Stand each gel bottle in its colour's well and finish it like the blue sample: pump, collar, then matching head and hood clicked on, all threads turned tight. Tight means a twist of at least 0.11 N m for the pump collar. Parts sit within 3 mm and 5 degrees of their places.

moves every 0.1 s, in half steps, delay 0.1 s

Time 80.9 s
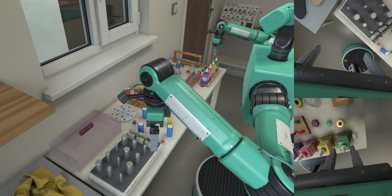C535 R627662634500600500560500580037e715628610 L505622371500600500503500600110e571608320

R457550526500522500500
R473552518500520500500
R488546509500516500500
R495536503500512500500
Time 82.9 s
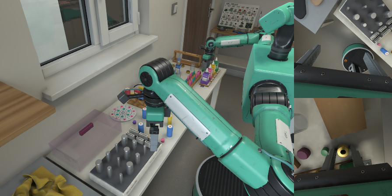C535 R619696639500600500564500577037e708625614 L505622371500600500503500600110e571608320

R502498500500500500463
hold
hold
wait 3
R500476498
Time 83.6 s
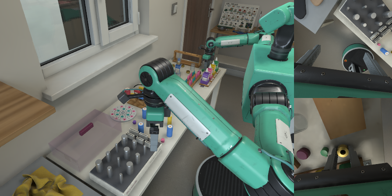C535 R619696639500600500564500577027e708625614 L505622371500600500503500600110e571608320

R500450498
R501426494500496500500
R499412486500492500500
R495406477500480500500e496504501
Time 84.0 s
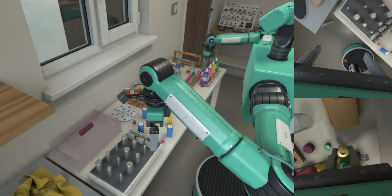C535 R619684638500600500563500578027e709625613 L505622371500600500503500600110e571608320

R492410467500470500500e493506504
R489418451500464500500
R485430436500464500500
R480448422500466500500
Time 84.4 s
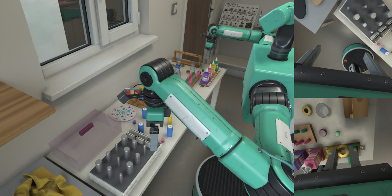C535 R617668631500600500547500588027e708626614 L505622371500600500503500600110e571608320

R478464413500464500500
R479482408500464498500
R478494406498464498500
R476500405498466500500
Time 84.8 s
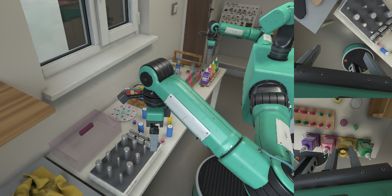C535 R611659610500600501518499598027e701622617 L505622371500600500503500600110e571608320

R477502407500466502500
R480506412500468500500
R483508424498472500500
R486512440498476500500
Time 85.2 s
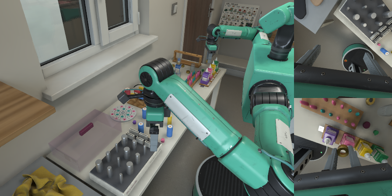C535 R606660590500600501493499600027e692619621 L505622371500600500503500600110e571608320

R491514459498482500500
R496510481
R501502494
hold
